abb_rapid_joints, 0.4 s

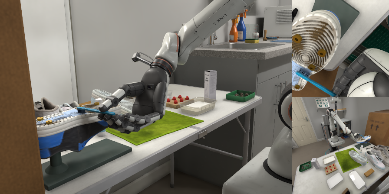R joints -15 -7 134 46 70 50, 411 345 868, 3 100 0, -9 0 -100, 0, tips 22 54 176, 30 74 177, 6 75 178, -17 75 173, -39 74 155. Torso joints 282. Base. Camera -112 767 1072, 66 -71 -24, -74 -67 -3
MoveAbsJ [-14.7,-6.6,134.5,45.6,70.3,50.4], vmax, fine, tool0;
g_MoveTo 0.0;
Set_thumb [21.6,54.4,176.4];
Set_index [29.7,73.9,177.4];
Set_middle [5.7,75.4,177.7];
Set_ring [-17.0,75.3,172.9];
Set_little [-39.1,74.1,155.3];
Set_torso [282.1];
Set_base [0.0,0.0,0.0];

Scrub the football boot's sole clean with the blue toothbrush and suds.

MoveAbsJ [-13.9,-4.4,131.0,42.1,74.5,54.1], vmax, fine, tool0;
Set_thumb [27.4,98.0,155.4];
Set_index [27.5,48.2,164.5];
Set_middle [6.6,68.0,174.5];
Set_ring [-15.8,64.9,168.1];
Set_little [-39.0,75.0,155.3];
Set_base [0.1,-0.2,0.0];
